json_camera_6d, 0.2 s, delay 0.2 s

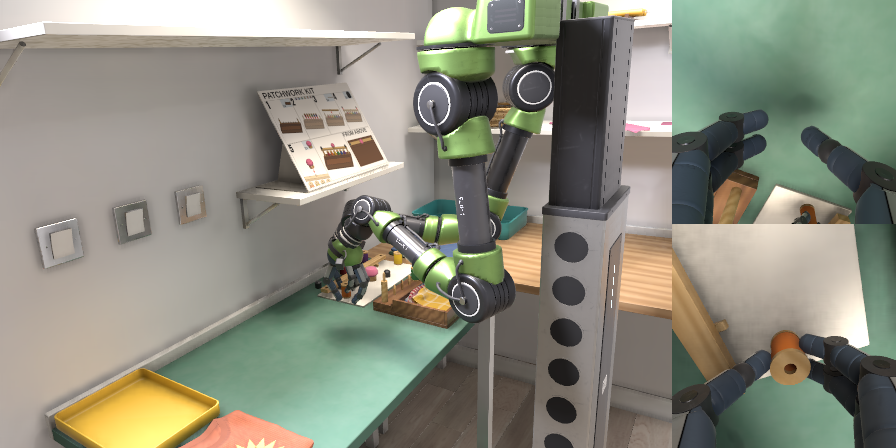R 27 185 1623, 9 97 24, 65 13 -75, 21, tips 0 -18 145, 12 21 146, -12 21 146. L 29 183 1376, 5 96 28, -96 -3 28, 27, tips 0 23 146, 12 -21 147, -12 -22 147. Base. Camera 670, -6 -96 -28
{"right": {"position": [0.027, 0.185, 1.623], "rotation": [0.752, -0.223, 0.621, 0.654, 0.125, -0.746], "gripper": 0.021, "thumb": [0.000, -0.018, 0.145], "index": [0.012, 0.021, 0.146], "middle": [-0.012, 0.021, 0.146]}, "left": {"position": [0.029, 0.183, 1.376], "rotation": [-0.273, 0.284, -0.919, -0.960, -0.026, 0.278], "gripper": 0.027, "thumb": [0.000, 0.023, 0.146], "index": [0.012, -0.021, 0.147], "middle": [-0.012, -0.022, 0.147]}, "base": [0.000, 0.000, 0.000]}

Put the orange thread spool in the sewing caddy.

{"right": {"position": [0.037, 0.164, 1.616], "rotation": [0.751, -0.222, 0.621, 0.659, 0.202, -0.725], "gripper": 0.007, "thumb": [0.000, -0.011, 0.143], "index": [0.012, 0.015, 0.145], "middle": [-0.012, 0.013, 0.145]}, "left": {"position": [0.029, 0.183, 1.376], "rotation": [-0.273, 0.284, -0.919, -0.960, -0.028, 0.277], "gripper": 0.027, "thumb": [0.000, 0.023, 0.145], "index": [0.012, -0.021, 0.147], "middle": [-0.012, -0.022, 0.147]}, "base": [0.000, 0.000, 0.000]}
